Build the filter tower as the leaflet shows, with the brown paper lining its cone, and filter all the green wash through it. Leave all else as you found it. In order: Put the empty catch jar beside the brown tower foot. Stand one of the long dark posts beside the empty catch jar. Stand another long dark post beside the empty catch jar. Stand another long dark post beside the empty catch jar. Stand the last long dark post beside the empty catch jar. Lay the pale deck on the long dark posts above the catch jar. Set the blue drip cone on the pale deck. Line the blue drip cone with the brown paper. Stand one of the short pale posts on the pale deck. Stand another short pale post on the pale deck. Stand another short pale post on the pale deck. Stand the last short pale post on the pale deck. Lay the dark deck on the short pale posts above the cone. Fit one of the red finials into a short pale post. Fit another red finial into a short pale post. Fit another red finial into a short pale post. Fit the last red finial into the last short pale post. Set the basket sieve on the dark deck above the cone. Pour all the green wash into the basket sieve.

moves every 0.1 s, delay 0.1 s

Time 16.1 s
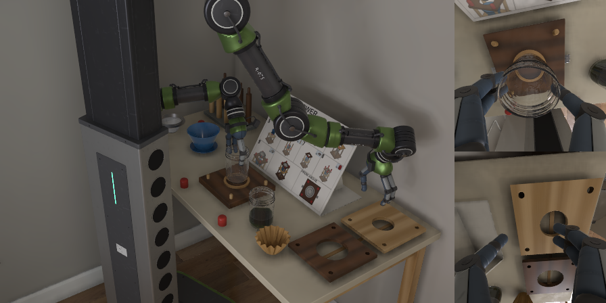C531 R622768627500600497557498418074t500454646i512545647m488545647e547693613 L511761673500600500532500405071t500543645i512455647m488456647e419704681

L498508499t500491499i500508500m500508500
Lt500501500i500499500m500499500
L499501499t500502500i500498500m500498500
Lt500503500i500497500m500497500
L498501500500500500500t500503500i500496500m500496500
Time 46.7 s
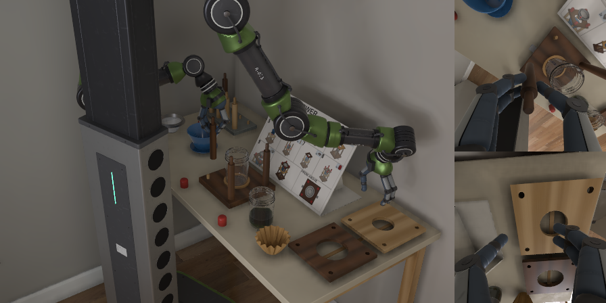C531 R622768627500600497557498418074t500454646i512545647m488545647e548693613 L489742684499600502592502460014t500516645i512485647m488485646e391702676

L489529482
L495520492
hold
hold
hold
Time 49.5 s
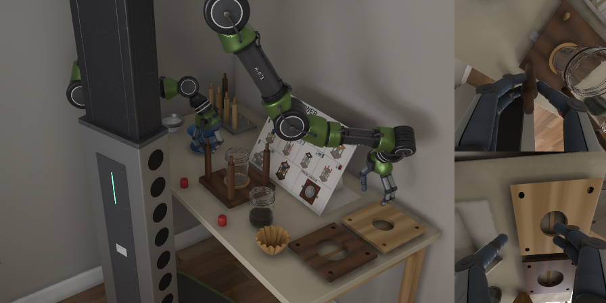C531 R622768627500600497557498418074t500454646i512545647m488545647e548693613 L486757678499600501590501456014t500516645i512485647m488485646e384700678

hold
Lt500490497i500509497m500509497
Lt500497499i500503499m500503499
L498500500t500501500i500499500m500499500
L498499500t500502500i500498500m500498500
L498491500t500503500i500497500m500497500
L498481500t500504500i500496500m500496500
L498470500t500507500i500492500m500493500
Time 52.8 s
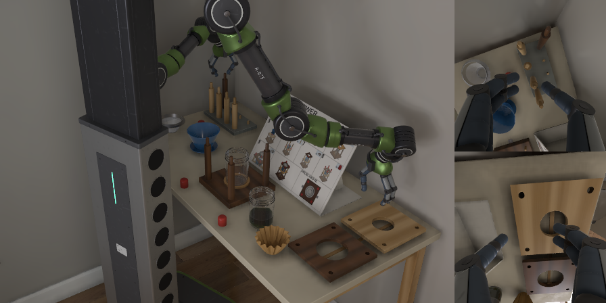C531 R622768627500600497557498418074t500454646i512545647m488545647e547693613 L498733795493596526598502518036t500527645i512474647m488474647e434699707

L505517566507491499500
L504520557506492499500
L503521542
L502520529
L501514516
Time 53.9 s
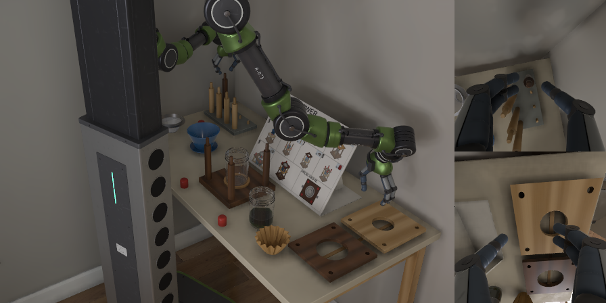C531 R622768627500600497557498418074t500454646i512545647m488545647e547693613 L500742822490594533596500529036t500527645i512474647m488474647e442689725

R495513497501501500500 L501520499
R492522495502501500500 L501532499
R492527494503502500500 L501538499t500497500i500505500m500504500
R492526495 L500536499t500496500i500506500m500505500
R494522496 L499531499t500496500
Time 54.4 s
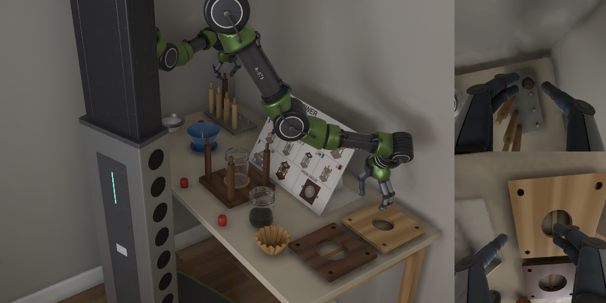C531 R620774626500600499557499418074t500454646i512545647m488545647e547693613 L501750822490594533596500529035t500527645i512475647m488475647e443688725

R496514498 L498520499500500500500t500496500i500506500m500505500
Lt500496500i500506500m500505500
Lt500496500i500506500m500505500
Lt500496501i500506500m500505500
Lt500496501i500506500m500505500
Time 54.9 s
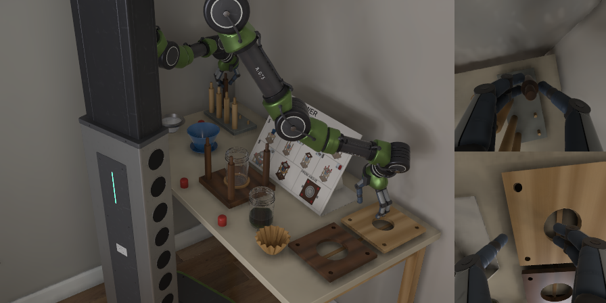C531 R619780625500600500556500417074t500454646i512545647m488545647e548692612 L501758821490594533596500529020t500520645i512484647m488482647e444687727

Lt500501500i500501499m500505500
Lt500495498i500505498m500504499
L499498500t500489495i500508496m500507497
L499490500t500483493i500511495m500510495
L500479499i500511496
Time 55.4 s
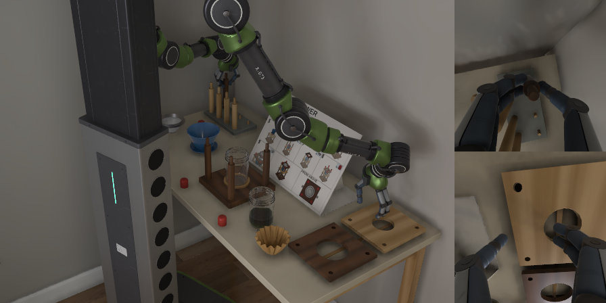C531 R619780625500600500556500417074t500454646i512545647m488545647e548692612 L501758821490594533596500529016t500519645i512487647m488485647e444687727

L503466492500501500500m500511496
L507458482500503500500
L515456467500506500500
L522459454500509500500
L529468442500511500500
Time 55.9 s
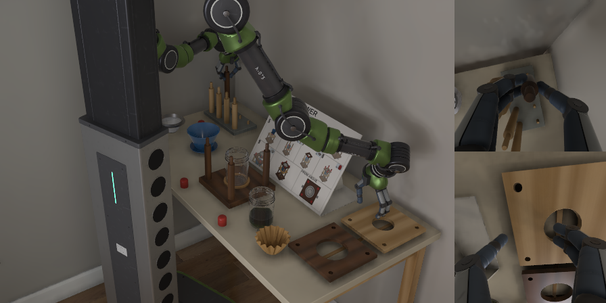C531 R619780625500600500556500417074t500454646i512545647m488545647e548692612 L504746816491594533597500526014t500517644i512487647m488484647e442691720

L532476436500512500500
L533484432500512500500
L532490430500513500500
L529494428499513500500
L525496426499513500500
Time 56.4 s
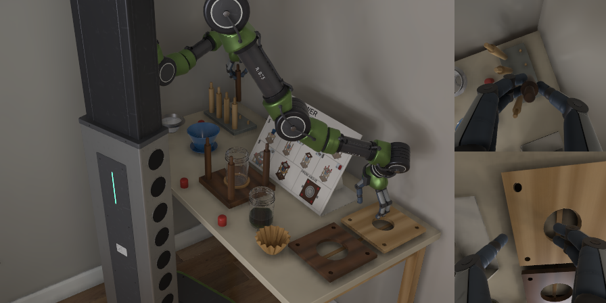C531 R619780625500600500556500417074t500454646i512545647m488545647e548692612 L515738794496594535599500512014t500517644i512487647m488484647e441696710

L518496424499513500500
L512496423500513500500t500487495i500512495m500513495
L505497422500513500500
L499497422500513500500
L494498422499514501500
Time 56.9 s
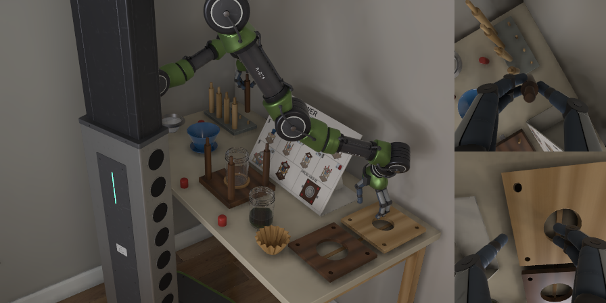C531 R619780625500600500556500417074t500454646i512545647m488545647e548692612 L523736765502594535600500495014t500517644i512487646m488485646e436701696

L491498422499514501500
L490498422499513501500
L490498422500513500500
L490501422500513500500
L490506423500513500500
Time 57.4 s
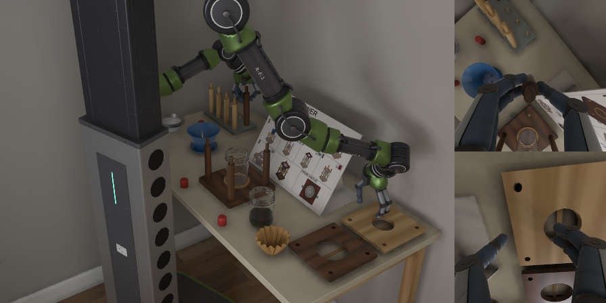C531 R619780625500600500556500417074t500454646i512545647m488545647e548692612 L520736733507594534597501476014t500517644i512487646m488485646e421704683

L490513424499513500500
L490520427499513500500
L491527436499511500500
L492532448499509500500
L494532466500506500500
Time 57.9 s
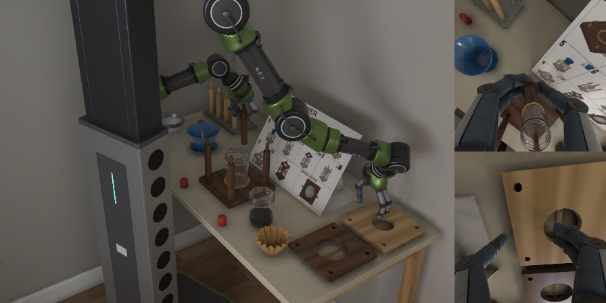C531 R619780625500600500556500417074t500454646i512545647m488545647e549692612 L517741707512594533592502461014t500517644i512487646m488485646e411705680

L496529480
L498519491
hold
hold
L498501500499500500500
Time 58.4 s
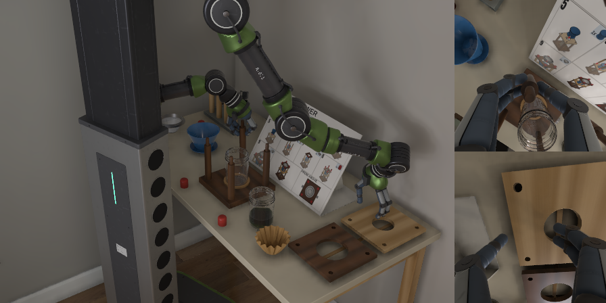C531 R619780625500600500556500417074t500454646i512545647m488545647e549692612 L516751698514594532590502457014t500517644i512487646m488485646e407704680

hold
hold
hold
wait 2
L499499501499500501500
L498499501498500502500
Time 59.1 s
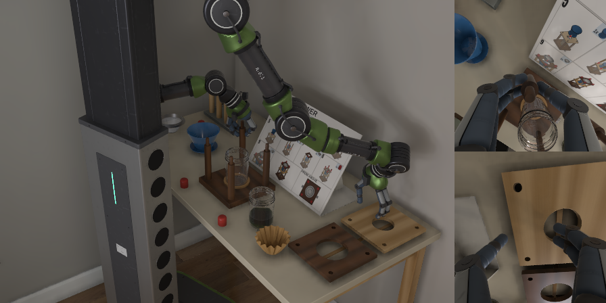C531 R619780625500600500556500417074t500454646i512545647m488545647e549692612 L516751698514594531590502457014t500517644i512487646m488485646e407704680

hold
L498501501
L499503500
L499505500
L499506500
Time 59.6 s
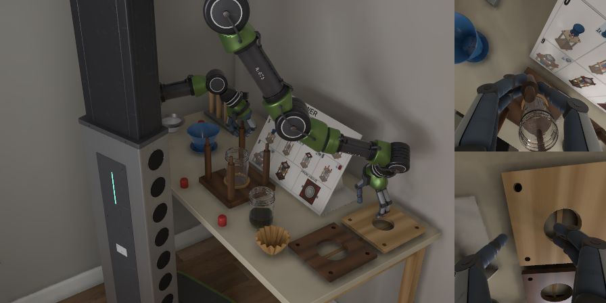C531 R619780625500600500556500417074t500454646i512545647m488545647e549692612 L516752699512595530590503456014t500517644i512487646m488485646e408704680

L499506500
L499507500
L499507500
L499506500
L499506500
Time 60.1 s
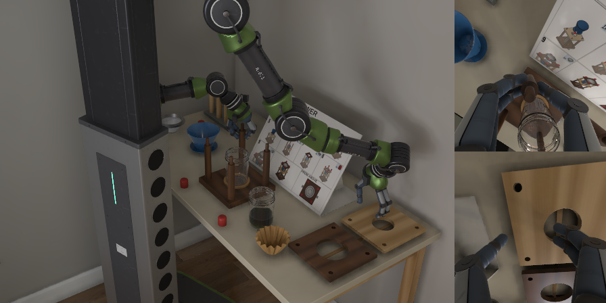C531 R619780625500600500556500417074t500454646i512545647m488545647e549692612 L516755699512595530590503456014t500517644i512487646m488485646e408704680

L498506500t500488496m500514494
L498506500
L498506500
hold
hold
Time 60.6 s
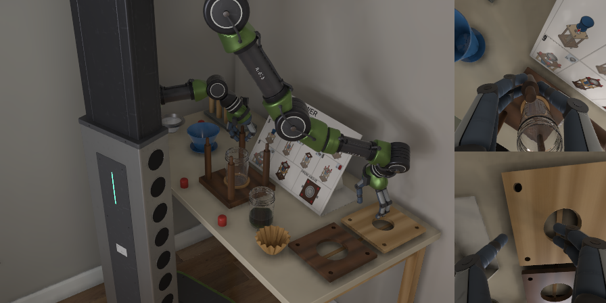C531 R619780625500600500556500417074t500454646i512545647m488545647e549692612 L516757699512595530590503456014t500518645i512487646m488485646e408704680

hold
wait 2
R499508500 Lt500493498i500506498m500507498
R499516501500501500500t500504500i500496500m500496500 Lt500501500i500501500m500501500
R498523502t500505500i500495500m500495500 Lt500502500i500498500m500498500
R499522501t500505500i500495500m500495500 L499498499t500503500i500497500m500497500
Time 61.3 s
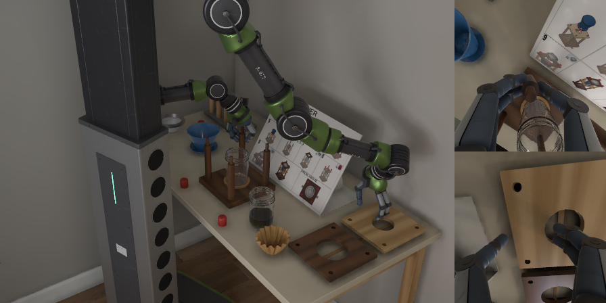C531 R619784625500600500555500417069t500457646i512543647m488543647e551691612 L516757699512595530590502456017t500520645i512486647m488484647e408704680

R498516501t500505500i500495500m500495500 L499490500t500503500i500496500m500496500
R499508500t500505500i500495500m500495500 L500480500t500506500i500490500m500493500
Rt500501500i500495500m500495500 L500469500t500504500i500492500
Rt500499500i500495500m500495500 L499463501
Rt500506499 L494458507499499499500
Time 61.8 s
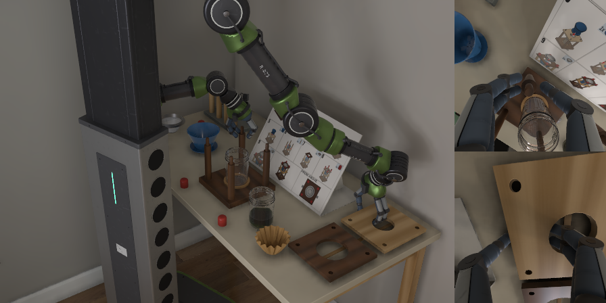C531 R619788626500600500555500417060t500460646i512537647m488537647e554689612 L516750699512595530590502456031t500525645i512477647m488477646e408704680

Rt500520496i500488498m500488498 L487457516497498499500
Rt500532491i500479495m500479495 L475465531493497497500
R499497500t500534489i500475494m500475494 L463476543491495496500
R499489500t500534489i500473493m500473493 L453493552489495496500
R497479499 L449506554489494496500t500498500i500501500m500502500
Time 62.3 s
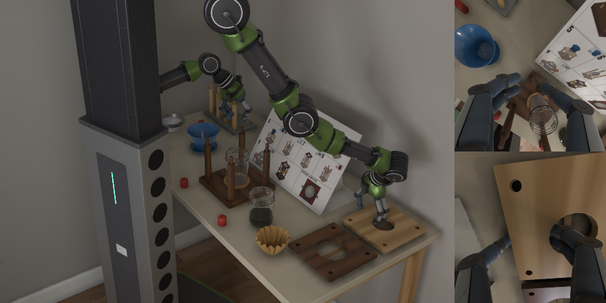C531 R619788626500600500555500417055t500464645i512536647m488536646e554689612 L509738708514596523591497460031t500525645i512477647m488476646e405704678

R488466494501504499500 L447517554490494496500t500496499i500504499m500504499
R476455489500508499500 L447524552490494496500t500498500i500501500m500502500
R461451484500513499500 L445528551491494496500t500495499i500505499m500504499
R449452482500516499500 L444530548490493497500t500502501i500499501m500499501
R440456483500518498500 L441531545490492497500t500501501
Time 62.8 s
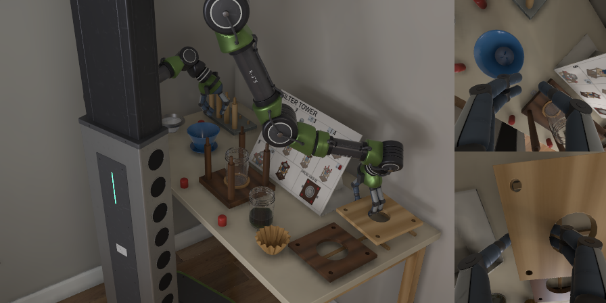C531 R612775622500600501548500412055t500464644i512536647m488536647e540697611 L490746728517598510594487468024t500521644i512480646m488480646e401703669

R436459486500518498500 L438531540491491496500
R433462493499517498500 L436532534491490496500i500499500m500499500
R433464500499514498500 L434533528492490496500
R433465510499511498500 L433536524492489496500
R436466520 L434537521492490496500
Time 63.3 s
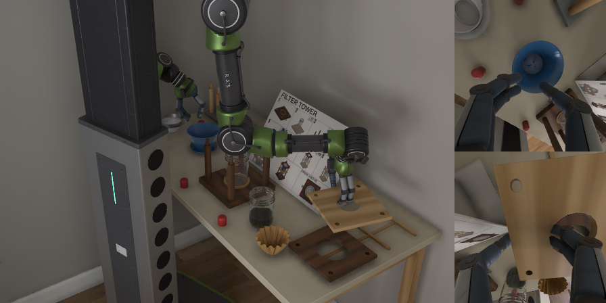C531 R588760619503600500528500404055t500464644i512536647m488536647e509704612 L467758742522597500596478481028t500523645i512478647m488478647e408703664

R442466532499501500500 L439536519493491497500
R449468542499496501500 L446532517494493498500
R457470551500492502500 L457524516496495499500
R462473557500488503500 L468517513
R465475560500486503500 L481509509
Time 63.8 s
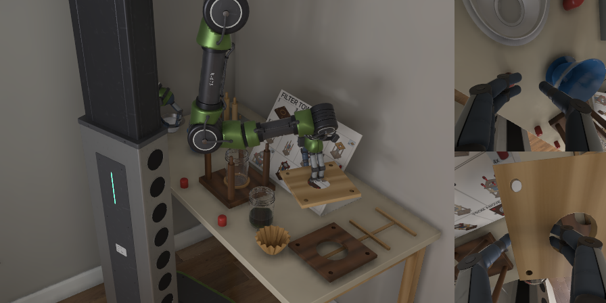C531 R568748633503600500528499404055t500464644i512536647m488536647e487703613 L446770749527596494596473493028t500523645i512478647m488478647e414704668

R465476562500484503500 L490504504
R463478562500483503500
R460480561501483502500
R458482560501483501500
R455484559501484500500
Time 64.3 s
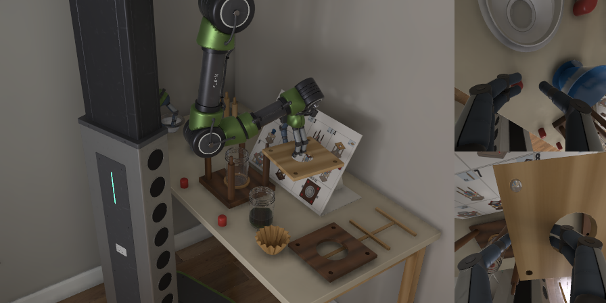C531 R554740656500600499547500412055t500464644i512536647m488536647e486703606 L442772751527596494596473494028t500523645i512478647m488478647e415704671

R454487559501484500500
R453489559501484500500
R453493559501485500500
R453497559501485500500
R452500559501486500500
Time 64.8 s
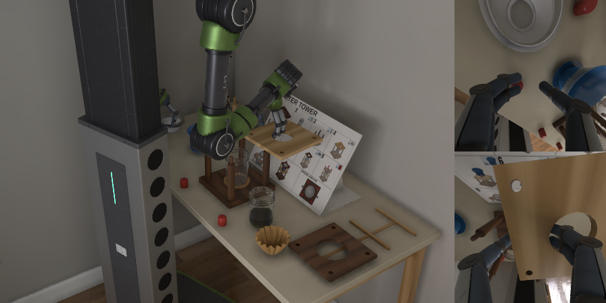C531 R535736681500600500566500425055t500464644i512536647m488536647e494704604 L442772751526596494596473494028t500523645i512478647m488478647e415704671

R452500557501487500500
R454499552500489500500
R458498544500492500500
R465496534500494500500
R473495524
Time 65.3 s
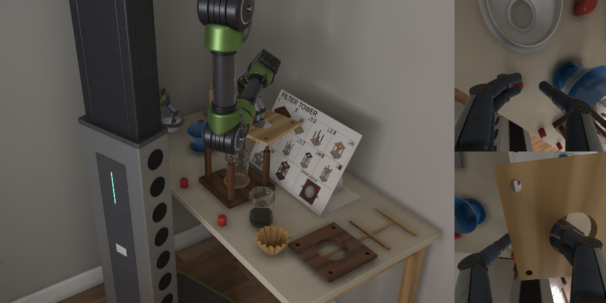C531 R519736700500600500575500434055t500464644i512536647m488536647e501705612 L442772751526596494596473494028t500523645i512478647m488478647e415704671

R483495514
hold
hold
hold
hold
hold
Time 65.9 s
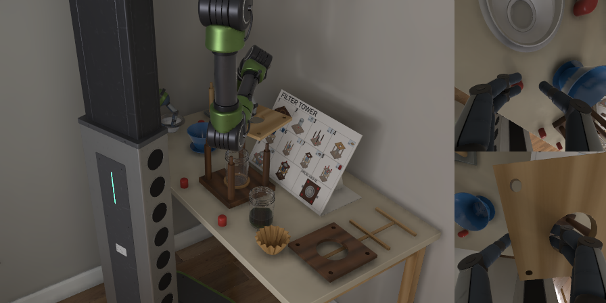C531 R514735704500600500577500436055t500464644i512536647m488536647e502705614 L442772751527596494596473494028t500523645i512478647m488478647e415704671

hold
R500499499
R501499499500500499500
Rt500532491
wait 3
R500497498 L500497499
R500490498e500492501 L500491499e500492500
R500481498e500483501 L500482499e500483500
R500471499e501475502 L500472499e500475500
R499466499e501471503 L500466499e500471500
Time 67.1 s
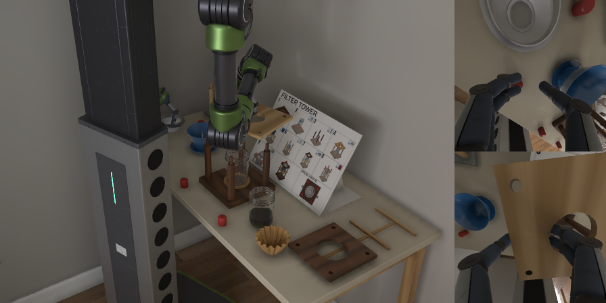C531 R515733704500600500577500436055t500464644i512536647m488536647e502703614 L442770751527596494596473494028t500523645i512478647m488478647e415703671

R499465499e501470503 L500465499e500470499
R499466499e501470502 L500467499e500470500
R500468499e500470501 L500469499e500470500
R500473499e500470500 L500474499e500470501
R500482499e500476499 Le500476502
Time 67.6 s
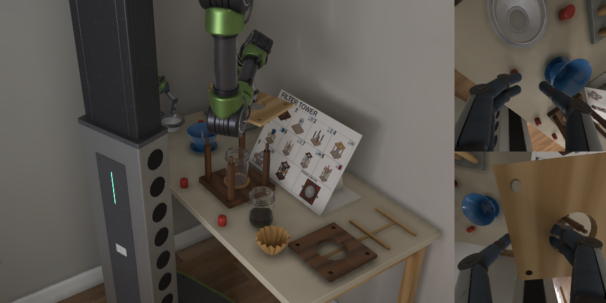C531 R515721704500600500577500436055t500464644i512536647m488536647e502692614 L442758751527596494596473494028t500523645i512478647m488478647e415691671

L500491499
hold
hold
hold
hold
B498500493
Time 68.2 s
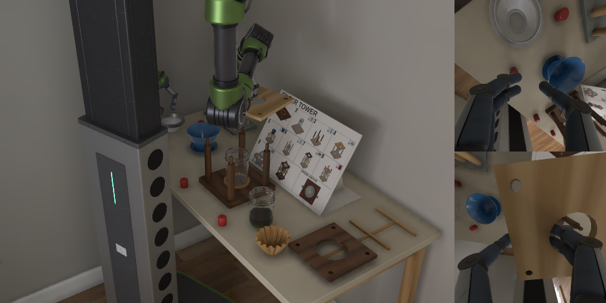C531 R515716704500600500576500436055t500464644i512536647m488536647e502686614 L443753751527596494596473494028t500523645i512478647m488478647e415685671

B492501478
B486502459
B481503444
B478503434
B476503431
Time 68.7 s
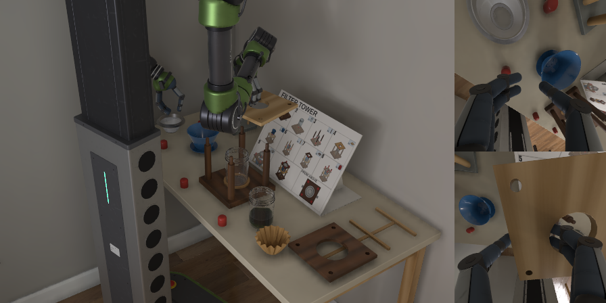C531 R518717694500600500570500428055t500464644i512536647m488536647e497686605 L451754748526596491595473484028t500523645i512478647m488478647e416685671

B478503435
B481502445
B487502459
B493501477
hold
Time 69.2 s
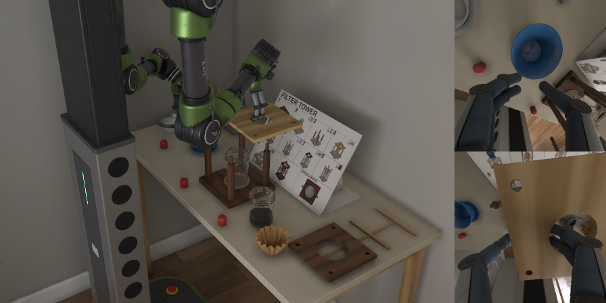C531 R522716669500600501553500415055t500464644i512536647m488536647e483686588 L467753736524596487590473465028t500523645i512478647m488478647e417685669

hold
hold
hold
hold
hold
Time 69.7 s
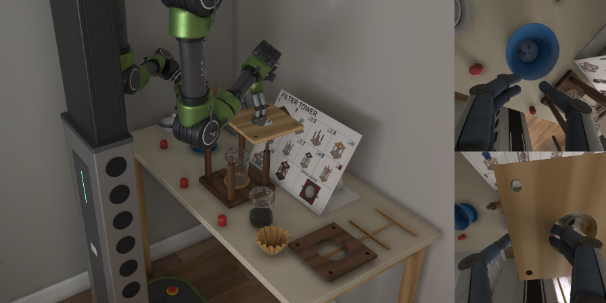C531 R522717669500600500552500415055t500464644i512536647m488536647e482686587 L469753737523596486589473464028t500523645i512478647m488478647e417685670

hold
hold
hold
R493503505 L495503505500499499500
R485509511 L489506510500498498500
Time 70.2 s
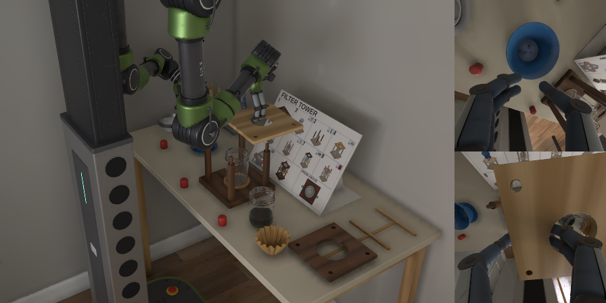C531 R522716669500600500552500415055t500464644i512536647m488536647e482686587 L469753736523596486589473464028t500523645i512478647m488478647e417685670

R474518521 L481511517500496495500
R465526529500499500500 L476515522500493492500
R459533535500498500500 L476521522500492490500
R458539536499497500500 L480525521500492489500
R463542532499497500500 L487525516500494492500
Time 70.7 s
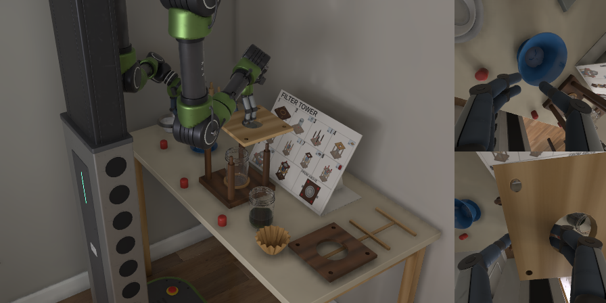C531 R513723677500600500553500415055t500464644i512536647m488536647e482686588 L463758743531594487589467469028t500523645i512478647m488478647e419686673

R471542525500497500500 L493521511501496495500
R481537516 L498514505
R489530508
R495519502
hold
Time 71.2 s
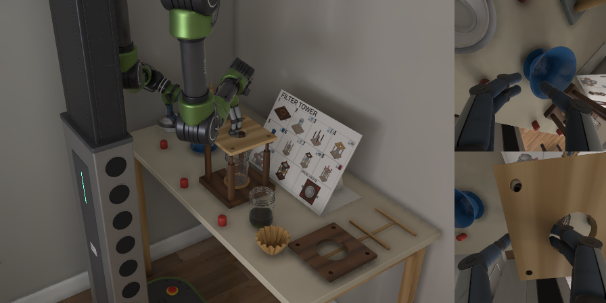C531 R503739686500600499556500417055t500464644i512536647m488536647e483686591 L460765747538592489588460474028t500523645i512478647m488478647e420686679

L499499499500500500500
hold
hold
hold
hold
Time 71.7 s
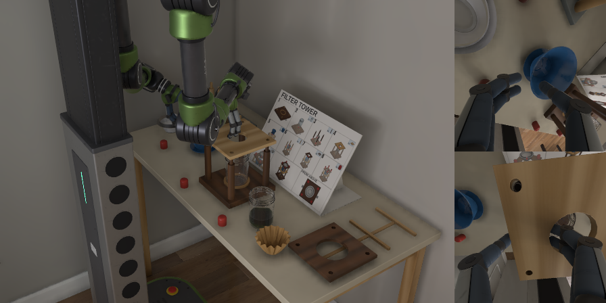C531 R502742687500600500556500417055t500464644i512536647m488536647e483686591 L460765747538592489588460474028t500523645i512478647m488478647e420686679

R499499499499500499500
hold
R499499500498501499500
R499499500498501499500
R499500500
R500503500499500499500
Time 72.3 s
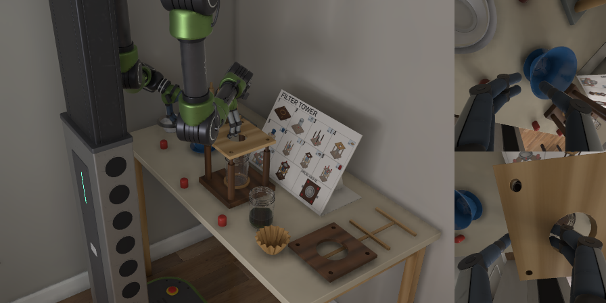C531 R502742687500600498555498417055t500464644i512536647m488536647e483686591 L460765747538592489588460474028t500523645i512478647m488478647e420686679

R500505499
R500506499
R500506498
R499506499
R500506499
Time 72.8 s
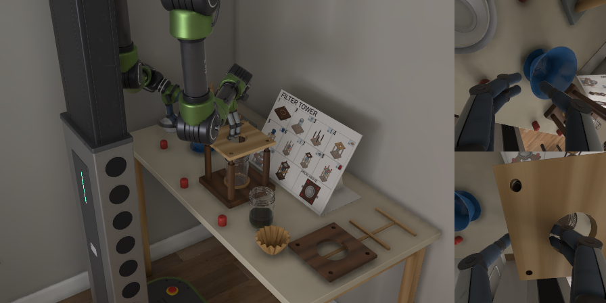C531 R502744687501600498555498417055t500464644i512536647m488536647e483686592 L460765747538592489588460474028t500523645i512478647m488478647e420686679

R499506499
R500507499
R500507498
R500507499
R500506499i500472492m500472492
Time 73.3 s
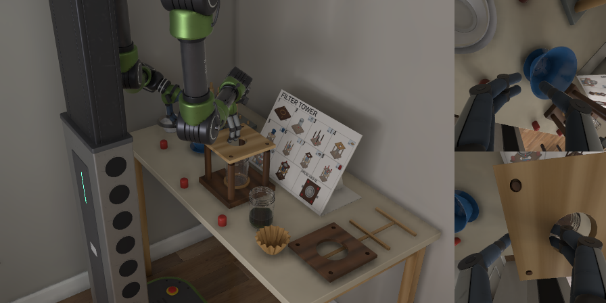C531 R502747687501600498555498417055t500464644i512536647m488536647e483686592 L460765747538592489588460474028t500523645i512478647m488478647e420686679

R499506499
R499506499
R499507499
R500506499
R500504499
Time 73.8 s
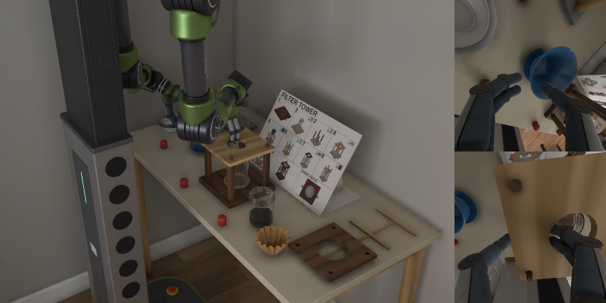C531 R502750687501600498555498417055t500464645i512536647m488536646e483686592 L460765747538592489588460474028t500523645i512478647m488478647e420686679

hold
hold
hold
Rt500516497i500486497m500486497 L503505498
Rt500501500i500500501m500500501 L506512496
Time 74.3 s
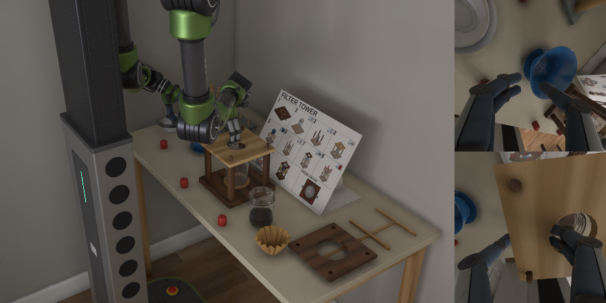C531 R502750687501600498555498417055t500464644i512536646m488536646e483686592 L460765747538592489588460474028t500523645i512478647m488478647e420686679

Rt500499500i500501500m500501500 L509519495499500500500
R499500498t500497500i500502500m500502500 L510524494t500496500i500505500m500504500
R499492498500500500500t500497500i500503500m500503500 L510522495t500495500m500505500
R500481498t500494501i500506500m500506500 L508519496t500495500i500505500m500505500
R503469493t500494501 Lt500495500i500505500m500505500
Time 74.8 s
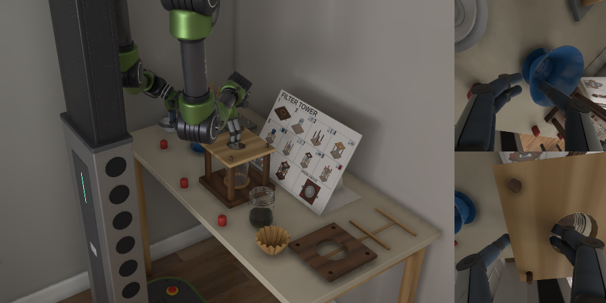C531 R502750687501600498555498417062t500460645i512540647m488540647e483686592 L463773746538592488588460474021t500519645i512482647m488481647e420686683

R507462485 L502506498t500495500i500505500m500505500
R516462470500501500500t500498500i500501500 Lt500495500i500505500m500505500
R524467455500502500500 Lt500495500i500505500m500505500
R530478442500503500500 Lt500495500i500505500m500505500
R533489435 Lt500495500i500506500m500505500
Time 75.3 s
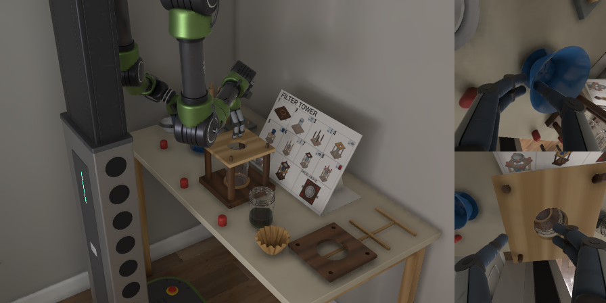C531 R506738681501600498555498416072t500455645i512544647m488544647e481686587 L464775746538592488588460474009t500513646i512487647m488487647e420686683

R535499432500503500500 Lt500499500i500506500m500505500
R536506432 Lt500501500i500506500m500505500
R538510433500503500500 Lt500497499i500502499m500502499
R539513434500503500500t500496500i500504500m500504500 L500498499t500489495i500506496m500506496
R541514435500504500500t500487500i500513500m500513500 L500490499t500481491i500512493m500511494
